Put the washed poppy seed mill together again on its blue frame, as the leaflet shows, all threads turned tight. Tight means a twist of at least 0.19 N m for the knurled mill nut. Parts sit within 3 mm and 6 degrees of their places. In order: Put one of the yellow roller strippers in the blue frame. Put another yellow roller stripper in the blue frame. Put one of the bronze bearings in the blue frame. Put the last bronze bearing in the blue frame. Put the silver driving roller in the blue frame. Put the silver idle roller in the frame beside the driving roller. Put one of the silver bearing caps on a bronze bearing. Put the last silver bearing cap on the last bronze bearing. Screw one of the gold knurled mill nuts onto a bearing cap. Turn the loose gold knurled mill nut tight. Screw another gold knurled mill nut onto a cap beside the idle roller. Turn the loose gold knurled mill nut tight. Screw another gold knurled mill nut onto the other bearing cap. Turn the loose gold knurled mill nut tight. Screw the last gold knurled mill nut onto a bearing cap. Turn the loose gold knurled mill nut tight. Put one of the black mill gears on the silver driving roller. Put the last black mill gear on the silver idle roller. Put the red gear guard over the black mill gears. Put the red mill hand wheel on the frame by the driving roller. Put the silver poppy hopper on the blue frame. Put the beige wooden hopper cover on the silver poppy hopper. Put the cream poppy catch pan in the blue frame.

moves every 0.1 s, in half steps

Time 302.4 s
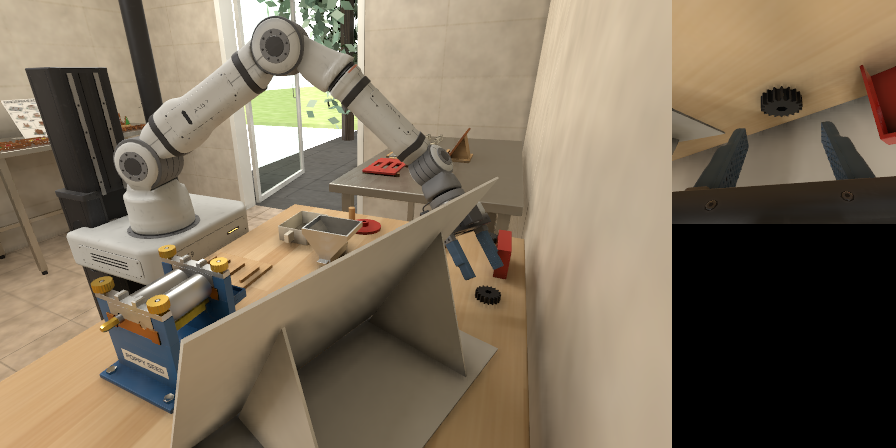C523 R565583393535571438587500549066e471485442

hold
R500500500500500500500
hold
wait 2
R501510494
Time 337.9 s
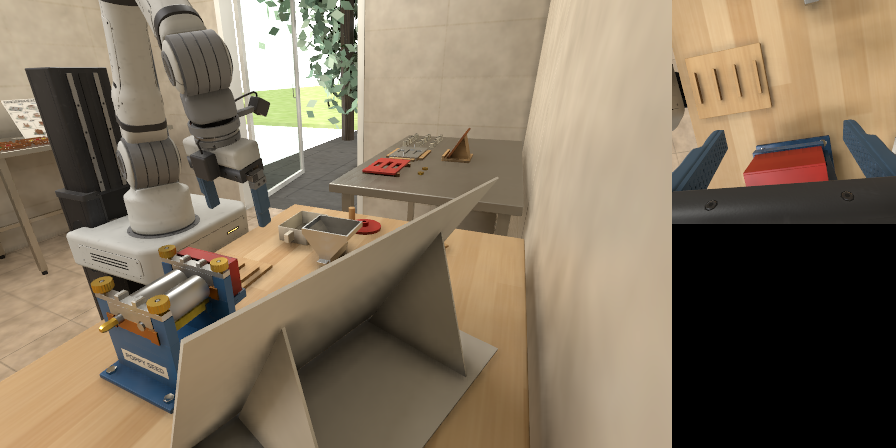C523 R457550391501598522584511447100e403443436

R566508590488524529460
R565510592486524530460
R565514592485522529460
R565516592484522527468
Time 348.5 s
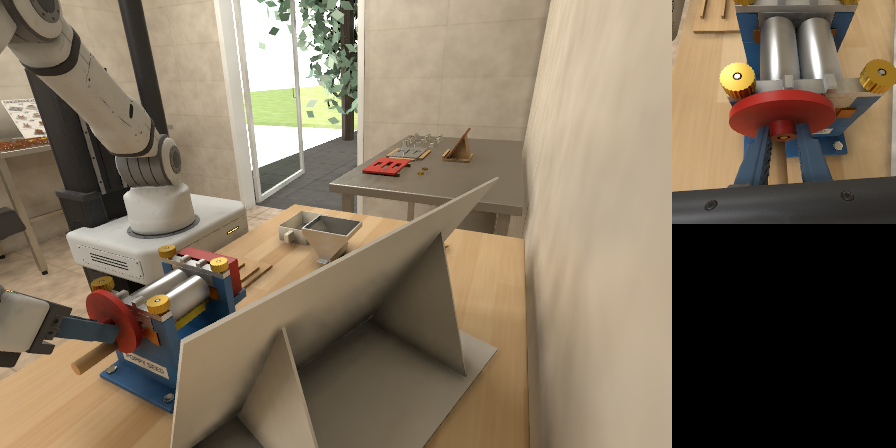C523 R422570342536570561590490458023e395473380

hold
hold
hold
hold
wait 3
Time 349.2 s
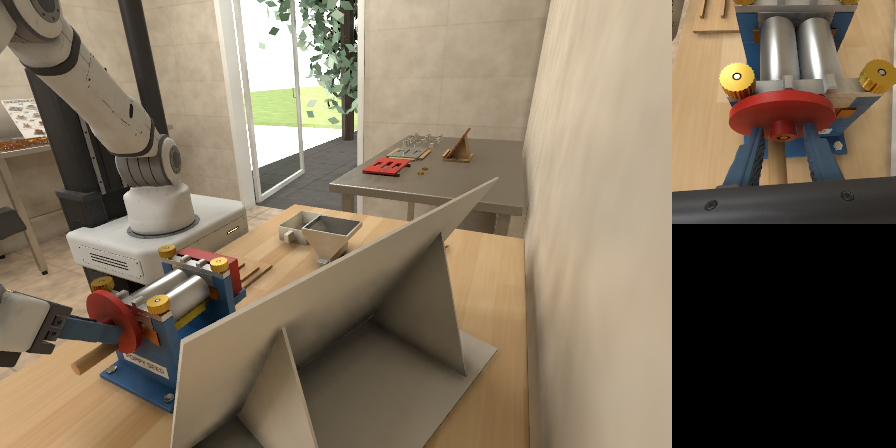C523 R422570342536571561590490458035e395473380

R495484492
R490464481
R489438479499502503500
R495422489499506506500
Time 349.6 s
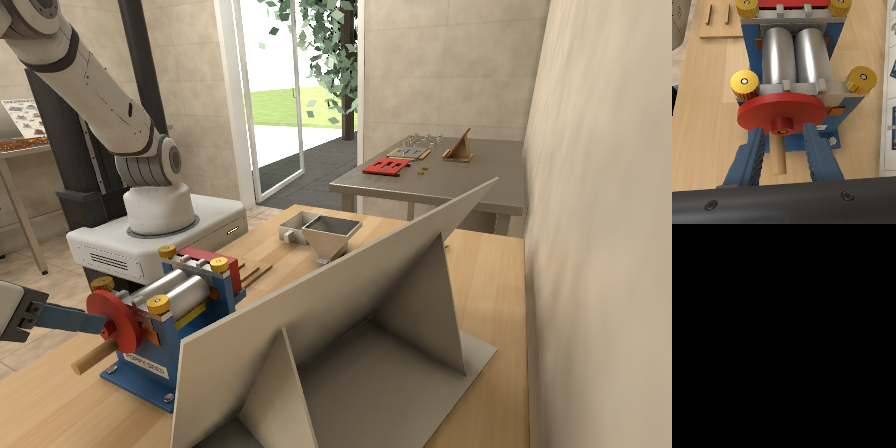C523 R420561339536571560590491457035e394472381

R513410513498514516500
R531412540498520523540
R550430565496528531540
R560450580496532534540
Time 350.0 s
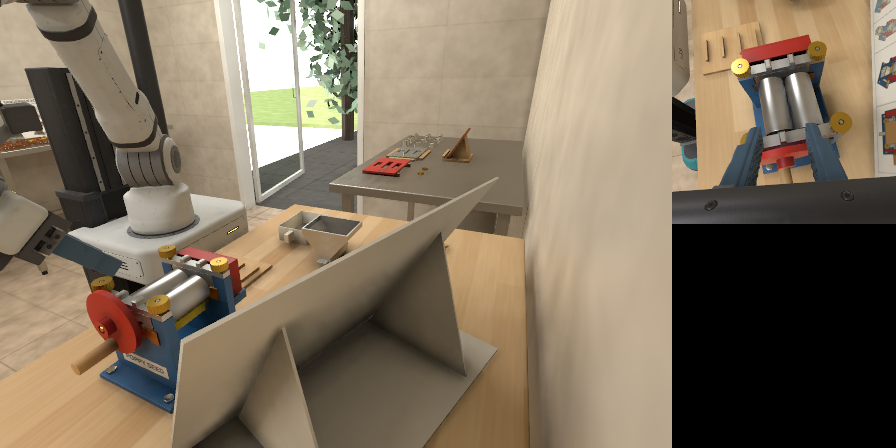C523 R428546348532578553582505443042e396460395

R565470589496534534540
R567482592495536532540
R567492592494536530540
R566496593494538530540
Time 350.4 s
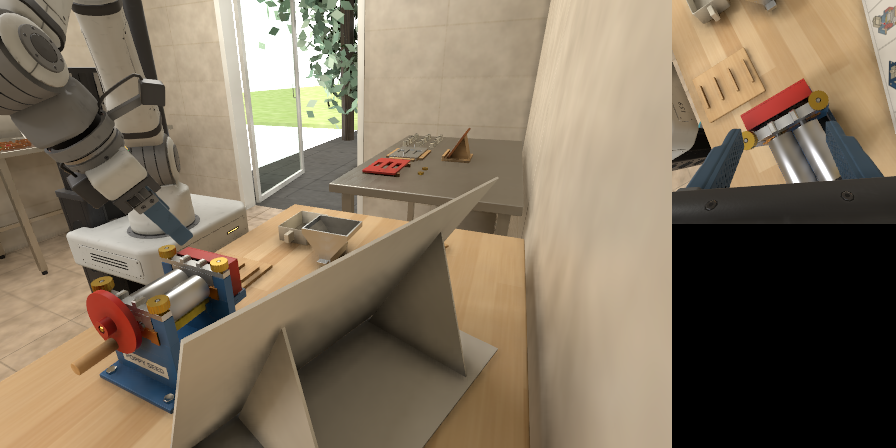C523 R442543366526586543562519424078e401449416

R566504593493538529536
R567508592491540527500
R567512592490540525500
R567514592490540525500
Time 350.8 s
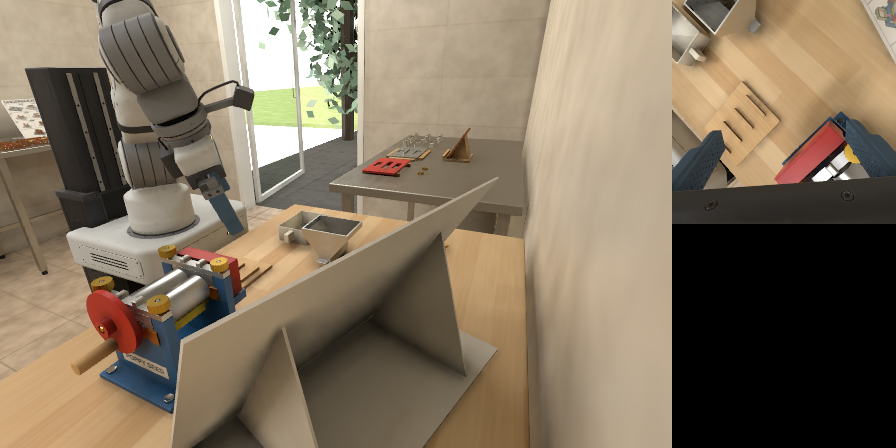C523 R456545385519593531534523409110e402444432

R566518590489542524500
R565520592488542522500
R565524592487542520500
R566526590486542519500
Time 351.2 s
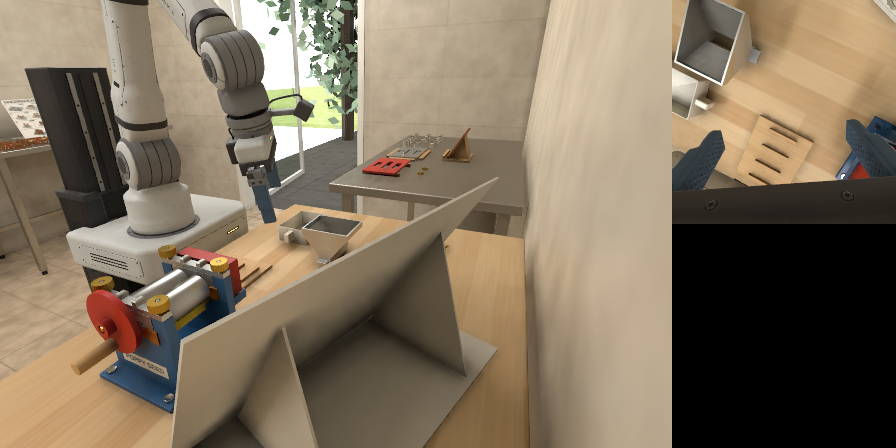C523 R469549403511598518503518402110e403443441

R566530590485544517500
R565532589485544514500
R564538587485542514500
R563542585486540512500
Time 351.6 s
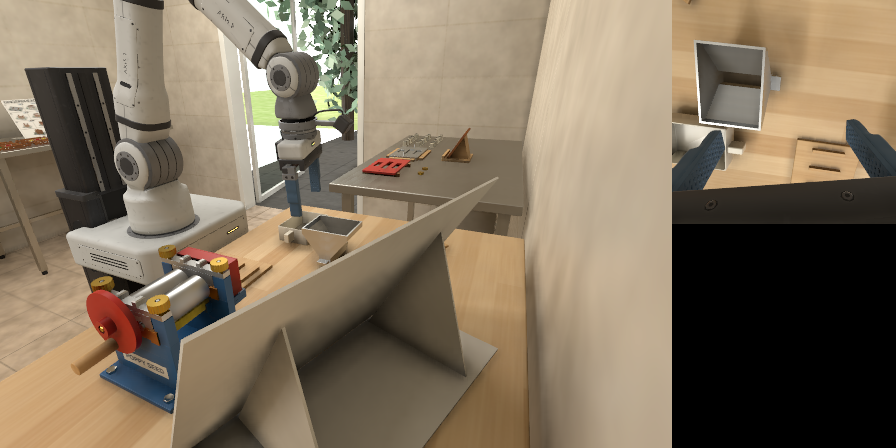C523 R483556421504600505472506404110e410443445

R562548584488534510500
R555552576492524505500
R539554553495514503500
R522548526
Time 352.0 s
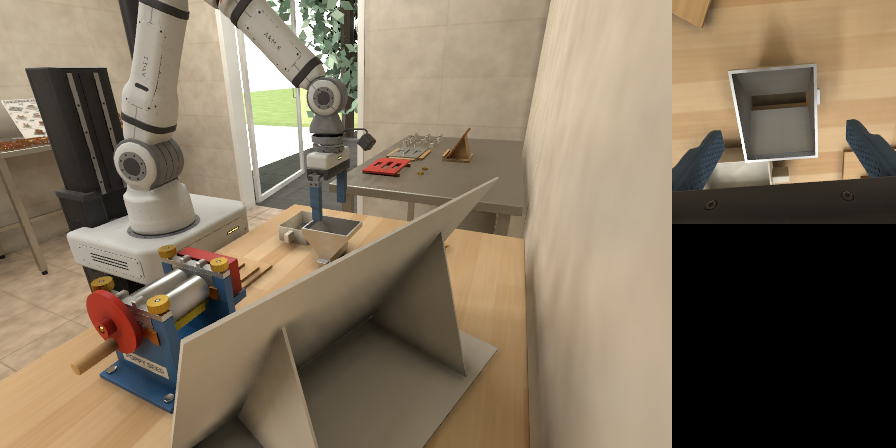C523 R493567434500600499457499410110e423447447

R507530507
R501512502
hold
hold
